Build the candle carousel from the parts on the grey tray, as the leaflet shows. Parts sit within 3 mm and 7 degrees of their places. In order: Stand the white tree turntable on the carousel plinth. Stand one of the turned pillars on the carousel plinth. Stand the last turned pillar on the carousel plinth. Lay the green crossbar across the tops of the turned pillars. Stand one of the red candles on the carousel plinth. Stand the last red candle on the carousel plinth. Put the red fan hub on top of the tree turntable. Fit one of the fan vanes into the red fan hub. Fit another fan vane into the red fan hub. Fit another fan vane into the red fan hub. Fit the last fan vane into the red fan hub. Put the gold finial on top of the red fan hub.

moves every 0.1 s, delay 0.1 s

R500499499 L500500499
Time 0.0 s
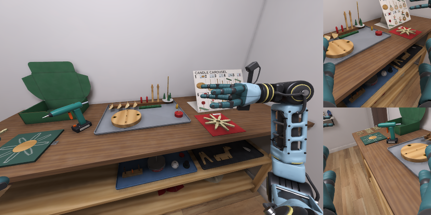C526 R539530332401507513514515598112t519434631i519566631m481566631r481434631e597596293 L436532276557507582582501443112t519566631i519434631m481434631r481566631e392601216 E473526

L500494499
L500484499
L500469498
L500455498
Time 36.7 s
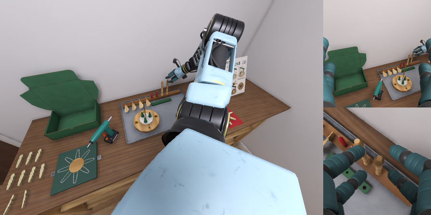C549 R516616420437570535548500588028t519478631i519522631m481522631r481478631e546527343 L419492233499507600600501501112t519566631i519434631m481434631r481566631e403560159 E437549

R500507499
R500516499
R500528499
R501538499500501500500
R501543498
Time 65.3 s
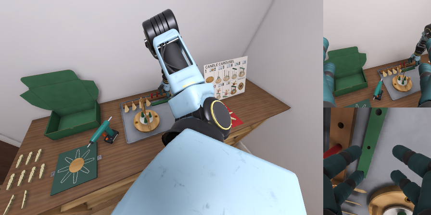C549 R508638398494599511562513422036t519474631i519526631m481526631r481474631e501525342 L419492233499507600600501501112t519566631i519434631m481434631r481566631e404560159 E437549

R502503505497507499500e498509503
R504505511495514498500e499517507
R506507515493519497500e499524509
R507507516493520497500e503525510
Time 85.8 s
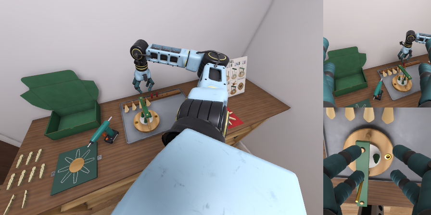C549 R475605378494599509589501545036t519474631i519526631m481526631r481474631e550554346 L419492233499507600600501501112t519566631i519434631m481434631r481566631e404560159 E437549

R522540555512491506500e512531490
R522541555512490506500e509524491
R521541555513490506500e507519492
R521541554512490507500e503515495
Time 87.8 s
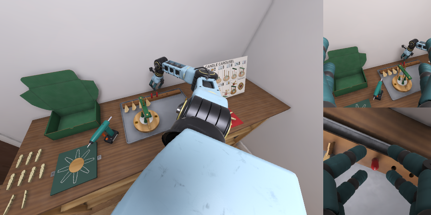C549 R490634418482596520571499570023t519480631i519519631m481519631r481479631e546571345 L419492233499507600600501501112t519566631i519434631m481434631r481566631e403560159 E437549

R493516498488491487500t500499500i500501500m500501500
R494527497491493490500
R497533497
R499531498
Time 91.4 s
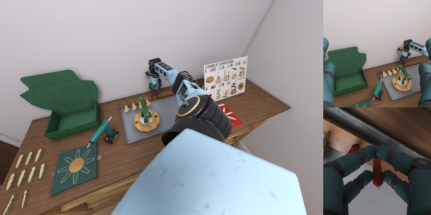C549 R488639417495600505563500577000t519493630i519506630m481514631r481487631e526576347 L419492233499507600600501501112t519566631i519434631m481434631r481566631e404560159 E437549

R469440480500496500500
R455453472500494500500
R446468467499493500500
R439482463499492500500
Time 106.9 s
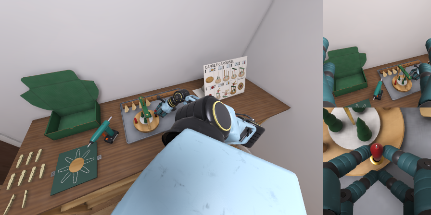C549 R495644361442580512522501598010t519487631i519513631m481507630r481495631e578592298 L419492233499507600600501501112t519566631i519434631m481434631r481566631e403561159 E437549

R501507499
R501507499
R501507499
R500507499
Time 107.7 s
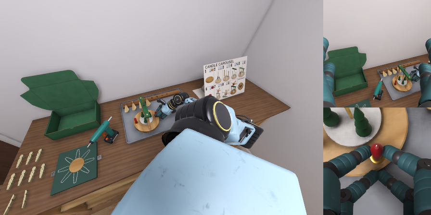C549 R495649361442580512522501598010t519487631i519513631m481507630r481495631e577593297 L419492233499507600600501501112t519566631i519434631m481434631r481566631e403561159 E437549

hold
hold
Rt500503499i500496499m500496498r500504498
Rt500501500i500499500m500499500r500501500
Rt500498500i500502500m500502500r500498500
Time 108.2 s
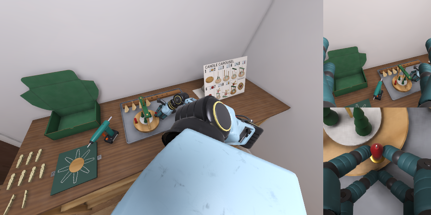C549 R495649361442580512522501598010t519487631i519513631m481508630r481495631e577593297 L419492233499507600600501501112t519566631i519434631m481434631r481566631e403561159 E437549

Rt500496500i500504500m500504500r500496500
Rt500492500i500508500m500510500r500489500
Rt500481500i500519500m500522500r500475500
Rt500480500i500520500m500525500r500473500
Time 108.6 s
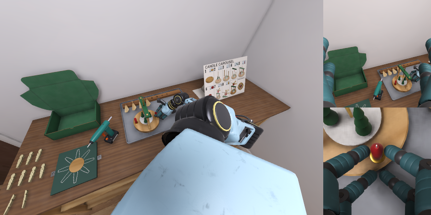C549 R495649361442580512522501598019t519483631i519517631m481512631r481491631e577593297 L419492233499507600600501501112t519566631i519434631m481434631r481566631e403561159 E437549

hold
hold
Rr500495500
Ri500501500
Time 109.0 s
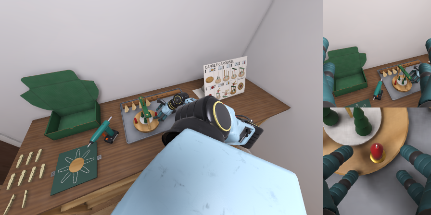C549 R495649361442580512522501598056t519463631i519536631m481535631r481465631e577593297 L419492233499507600600501501112t519566631i519434631m481434631r481566631e403561159 E437549

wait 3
R501495500
R501485500
R501472501500501500500e502498498
R504460503499505500500e499503494
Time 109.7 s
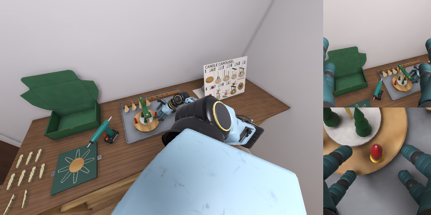C549 R496647361442580512522501598058t519463631i519537631m481537631r481463631e578592297 L419492233499507600600501501112t519566631i519434631m481434631r481566631e403561159 E437549

R508457507498510499500e498505493
R513467512496516499500
R517481516495521499500
R519492519494524499500
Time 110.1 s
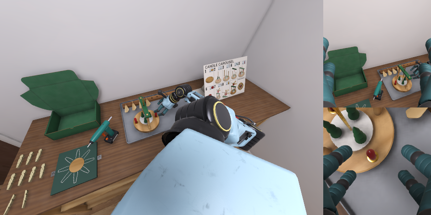C549 R498635364444581517532503595058t519463631i519537631m481537631r481463631e577593296 L419493233499507600600501501112t519566631i519434631m481434631r481566631e403561160 E437549

R520497520494525499500
R520499520494525498500
R520499520495525498500
R520499519495525498500
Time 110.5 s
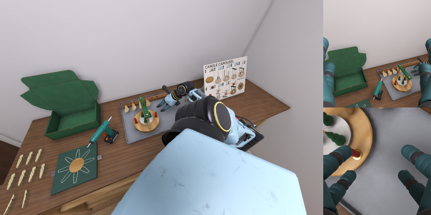C549 R504634370451583525556509582058t519463631i519537631m481537631r481463631e577594295 L419493233499507600600501501112t519566631i519434631m481434631r481566631e403561159 E437549

R520499518495525498500
R520500517494525498500
R521500515494525498500
R522501513495525498500
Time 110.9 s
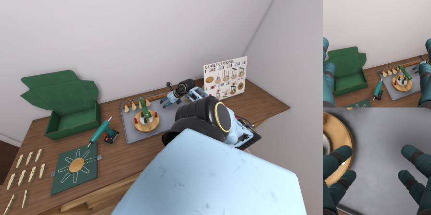C549 R511634376460586532576512563058t519463631i519537631m481537631r481463631e576595296 L419493233499507600600501501112t519566631i519434631m481434631r481566631e403561159 E437549

R522502511495525498500e494507500
R523502509495525498500
R523502508494525498500
R524502507494525498500
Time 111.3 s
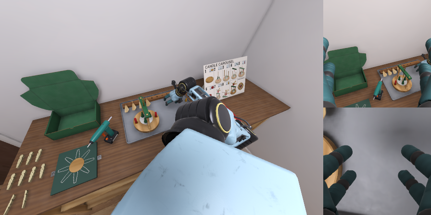C549 R518635380471589536591514540058t519463631i519537631m481537631r481463631e574597296 L419493233499507600600501501112t519566631i519434631m481434631r481566631e403561159 E437549

R524503506494525498500
R525503504495525498500e500499503
R525504503495525498500e501498503
R526504502494525498500
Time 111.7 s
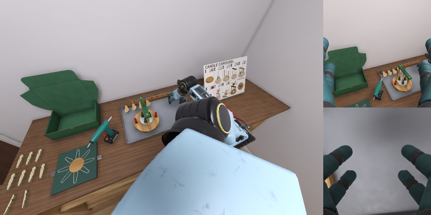C549 R525636382483592536598514513058t519463631i519537631m481537631r481463631e573598297 L419493233499507600600501501112t519566631i519434631m481434631r481566631e403561159 E437549

R525504501494525498500
R526504500494525498500
R526504499495525498500
R527505499495525498500
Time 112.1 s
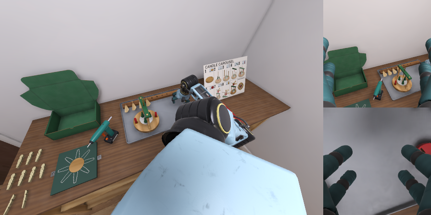C549 R534637383494594533598512485058t519463631i519537631m481537631r481463631e573597298 L419492233499507600600501501112t519566631i519434631m481434631r481566631e403560159 E437549

R527505498494525498500
R526505498494525498500
R527505497494525498500
R527506497494525498500
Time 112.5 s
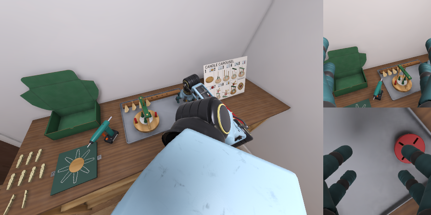C549 R542639382504596528590508458058t519463631i519537631m481537631r481463631e572598298 L419492233499507600600501501112t519566631i519434631m481434631r481566631e403560159 E437549

R527506496494525498500
R526505495494524498500e501497505
R524505495495522498500e505493505
R521504496496518498500e507491505
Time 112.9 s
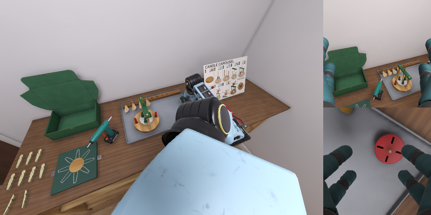C549 R551641381512597519576503435058t519463631i519537631m481537631r481463631e571599300 L419492233499507600600501501112t519566631i519434631m481434631r481566631e403561159 E437549

R516503497497514499500e506492504
hold
R505500498
hold
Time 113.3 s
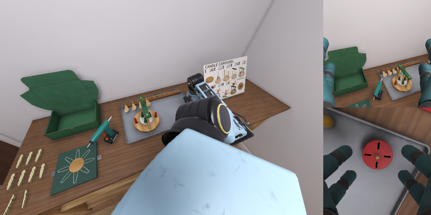C549 R555642380515598514566500425058t519463631i519537631m481537631r481463631e573596301 L419492233499507600600501501112t519566631i519434631m481434631r481566631e403560159 E437549

hold
hold
R499507499500500499500
R497516498
R497528498
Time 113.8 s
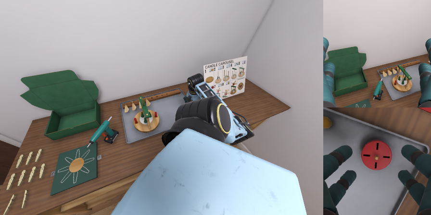C549 R555643380516598514565500424058t519463631i519537631m481537631r481463631e573596301 L419492233499507600600501501112t519566631i519434631m481434631r481566631e403561159 E437549

R498536498
R499536498
R500530499
R501519499
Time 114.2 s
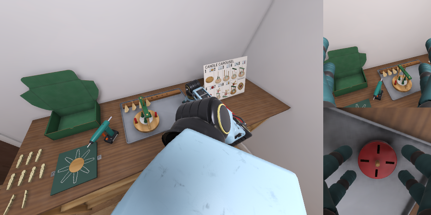C549 R555654380516598513565499424058t519463631i519537631m481537631r481463631e572598300 L419492233499507600600501501112t519566631i519434631m481434631r481566631e403560159 E437549

R501510499
hold
hold
hold
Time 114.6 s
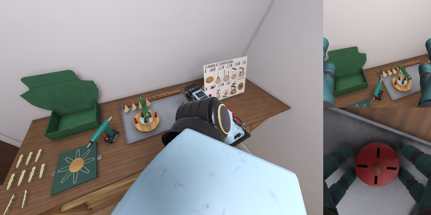C549 R555658379516598513565499424058t519463631i519537631m481537631r481463631e571599300 L419492233499507600600501501112t519566631i519434631m481434631r481566631e403560159 E437549

hold
Rt500512500i500488500m500488500r500512500
hold
Rt500508500i500492500m500492500r500508500
Rt500502499i500495499m500495499r500505499
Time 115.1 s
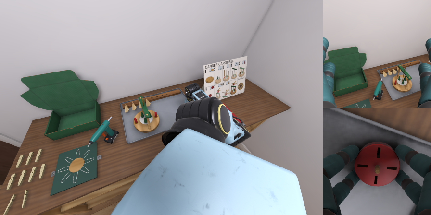C549 R555658379516598513565500424041t519472631i519529631m481530631r481471632e571599300 L419492233499507600600501501112t519566631i519434631m481434631r481566631e403561159 E437549

Rt500505498i500491497m500489497r500510497
Rt500508498i500487497m500486497r500513497
Rr500513497
hold
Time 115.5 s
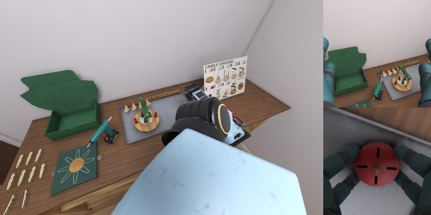C549 R555658379516598513565500424039t519472631i519527631m481528631r481472631e571599300 L419492233499507600600501501112t519566631i519434631m481434631r481566631e403561159 E437549

hold
R499489499500498500500i500489497
R496479500500495500500
R490473501500489500500
R484473501500483500500e504493504
R479476502500479500500
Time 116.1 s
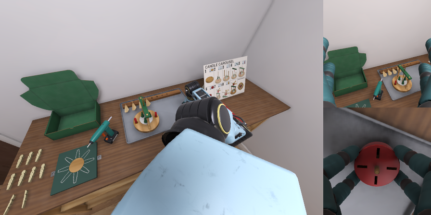C549 R553653380516598514569499427039t519472631i519527631m481528631r481472631e572597300 L419492233499507600600501501112t519566631i519434631m481434631r481566631e403561159 E437549

R476479503500476500500
R476481503500475500500
R476482503500475500500
R476482503500475501500
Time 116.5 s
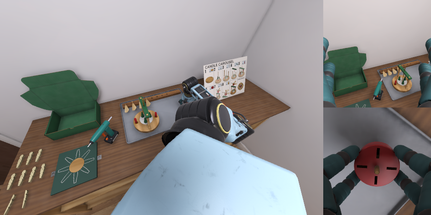C549 R546646381512598518584499446039t519472631i519527631m481528631r481472631e574595303 L419493233499507600600501501112t519566631i519434631m481434631r481566631e403561159 E437549

R475482503500475501500
R475482503500475501500
R476482502500475500500
R476482502500475500500
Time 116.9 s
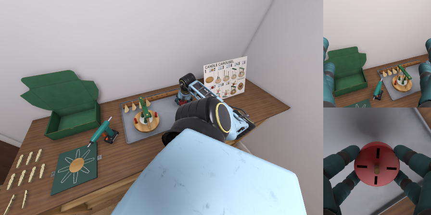C549 R538641382507598520596500471039t519472631i519527631m481528631r481472631e575592306 L419493233499507600600501501112t519566631i519434631m481434631r481566631e403561159 E437549

R476482502500475500500
R476483501500475500500
R477483500500475500500e498494512
R477483498500474501500
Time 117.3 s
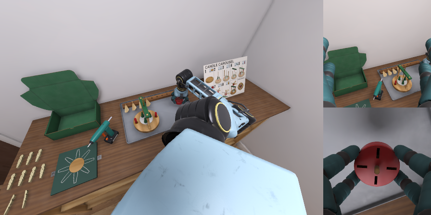C549 R531635383501598521600499498039t519472631i519527631m481528631r481472631e575589310 L419493233499507600600501501112t519566631i519434631m481434631r481566631e403561159 E437549

R477482497500474501500
R478482496500475501500
R478482495500475500500
R479482495500475500500
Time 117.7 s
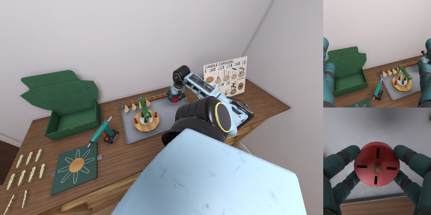C549 R523630383495598521597500526039t519472631i519527631m481528631r481472631e575587313 L419493233499507600600501501112t519566631i519434631m481434631r481566631e403561159 E437549

R479482494500475500500
R479482493500475500500
R479482492500475500500
R479482491500475500500
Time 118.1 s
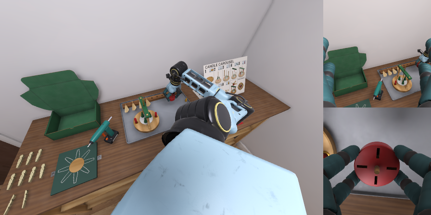C549 R516625381490598518586499551039t519472631i519527631m481528631r481472631e574584317 L419493233499507600600501501112t519566631i519434631m481434631r481566631e403561159 E437549

R479482490499475501500
R479482489499475501500
R480482489500475501500
R480482488500474500500
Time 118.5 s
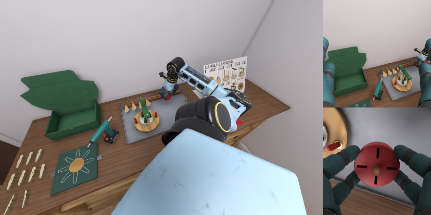C549 R509619378485598515569500572039t519472631i519527631m481528631r481472631e573582321 L419493233499507600600501501112t519566631i519434631m481434631r481566631e403561159 E437549

R480483488500475500500
R480482487500475500500
R480482487500475500500
R481482486500475500500
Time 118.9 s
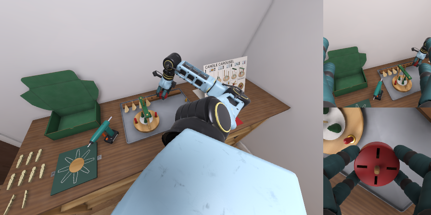C549 R502614375482598510547499588039t519472631i519527631m481528631r481472631e571579324 L419493233499507600600501501112t519566631i519434631m481434631r481566631e403561159 E437549

R481482485500475500500
R481483484499475500500
R481482484499475501500
R481483484499474501500
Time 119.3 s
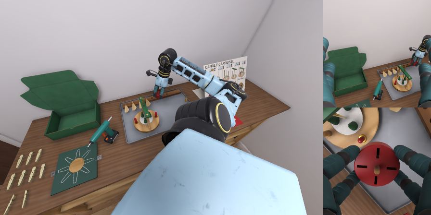C549 R496609370480598505521499598039t519472631i519527631m481528631r481472631e569576328 L419493233499507600600501501112t519566631i519434631m481434631r481566631e403561159 E437549

R481482484500474500500
R481482483500475500500
R481482483500475500500
R482483483500475500500
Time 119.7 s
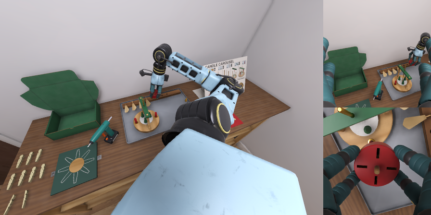C549 R490603366480598499493500600039t519472631i519527631m481528631r481472631e566573333 L419493233499507600600501501112t519566631i519434631m481434631r481566631e403561159 E437549

R483483483500476501500
R485485485500479501500
R488488488499484501500
R493492492499490500500
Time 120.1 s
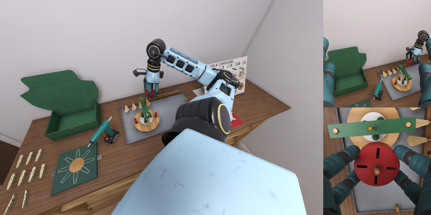C549 R484598360480598494468499595039t519472631i519527631m481528631r481472631e563569337 L419493233499507600600501501112t519566631i519434631m481434631r481566631e404561159 E437549

hold
R499498498500498500500
hold
hold
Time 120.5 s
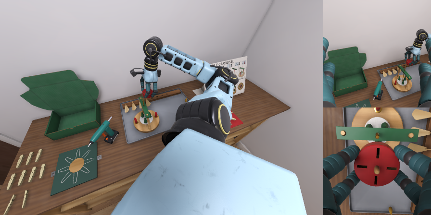C549 R482596359481598491459500591039t519472631i519527631m481528631r481472631e561567339 L419493233499507600600501501112t519566631i519434631m481434631r481566631e404561159 E437549

R496501497
R491503495501500500500
R485505493501500499500
R483506491
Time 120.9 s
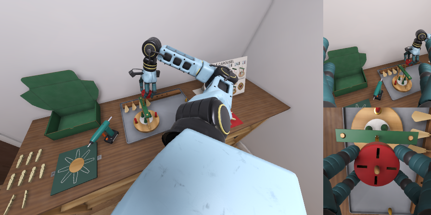C549 R480597358481598492459500591039t519472631i519527631m481528631r481472631e560566339 L419493233499507600600501501112t519566631i519434631m481434631r481566631e403561159 E437549

R483506492501500499500
R487505493
R492503495501500500500
hold
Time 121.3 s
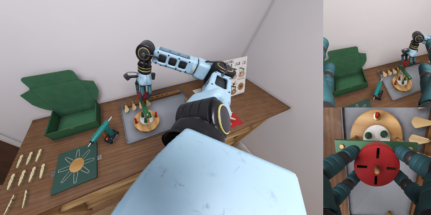C549 R475599356483598493459500591039t519472631i519527631m481528631r481472631e558562342 L419493233499507600600501501112t519566631i519434631m481434631r481566631e404561159 E437549

hold
hold
hold
R500501499t500506499i501490498m501487497r501513497
R501503499500500499500
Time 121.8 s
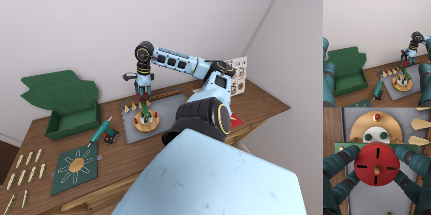C549 R475599356482598493459499591039t519472631i519527631m481528631r481472631e557562342 L419493233499507600600501501112t519566631i519434631m481434631r481566631e404561159 E437549

R501505499
R501506499
R501506499
R501506499
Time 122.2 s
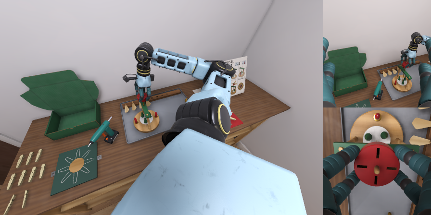C549 R475601356483598493459500591039t519472631i519527631m481528631r481472631e557561342 L419493233499507600600501501112t519566631i519434631m481434631r481566631e404561159 E437549

R501507499
R501507498
R501507498
hold
